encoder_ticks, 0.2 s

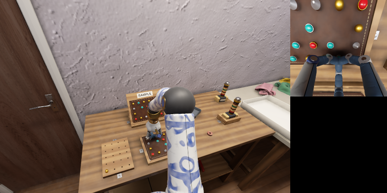R joints 17 36 8 102 -7 43 -65, 522 -95 30, -1 0 -100, 51 86 0, 0, tips 0 -5 131, 6 4 131, -6 4 131. Torso joints 537. Base. Camera 24 123 729, 78 -26 -57, -32 -95 0
2246,2463,2136,3204,1968,2534,1308,0,0,-5,131,6,4,131,-6,4,131,537,0,0,2048

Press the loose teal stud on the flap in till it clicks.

2233,2433,2139,3219,1971,2549,1323,17,0,-19,133,17,10,132,-17,10,132,537,0,0,2048
